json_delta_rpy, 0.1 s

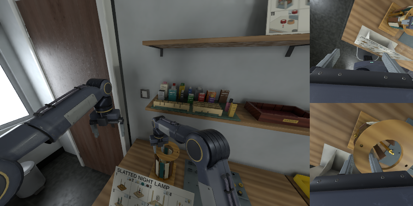R 553 -55 1026, -1 0 -100, 16 -99 0, 38. L 457 186 1260, 0 0 -100, 0 -100 0, 110. Base. Camera 66 -4 1592, 91 -5 -41, -5 -100 0

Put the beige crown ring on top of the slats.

{"right": {"position": {"x": 2.4, "y": 4.4, "z": -9.2}, "grip": 0.26}, "left": {"position": {"x": 0.1, "y": 0.4, "z": -0.1}}}
